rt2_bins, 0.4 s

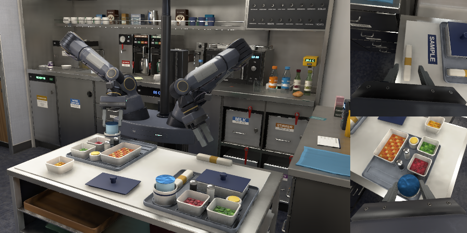R 414 -51 93, 50 22 -84, 41 -91 0, 56. L 429 378 87, 6 54 -84, 99 -10 0, 52. Base. Camera 1530 688 491, -90 -36 -26, -38 93 2

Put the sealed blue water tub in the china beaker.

0 128 128 117 128 128 128 89 128 128 128 128 128 128 133 128 128 128
